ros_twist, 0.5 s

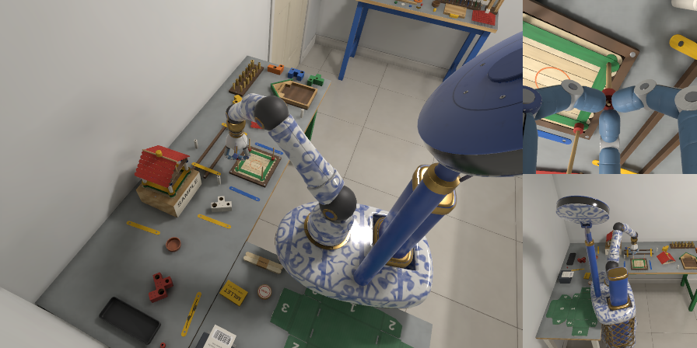R 455 -307 96, 0 1 -100, 94 -33 0, 8, tips 0 -13 132, 10 5 133, -11 6 132. Base. Camera 212 563 1183, 9 -59 -80, -98 -19 3

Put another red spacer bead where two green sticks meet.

twist: {linear: {x: 0.000, y: -0.001, z: -0.099}, angular: {x: 0.00, y: 0.00, z: 0.00}}
gripper: {position: 0.000}
thumb: {thumb_x: 0.000, thumb_y: 0.000, thumb_z: 0.000}
index: {index_x: 0.000, index_y: 0.000, index_z: 0.000}
middle: {middle_x: 0.000, middle_y: 0.000, middle_z: 0.000}
cmd_vel: {linear: {x: 0.000, y: 0.000}, angular: {z: 0.000}}
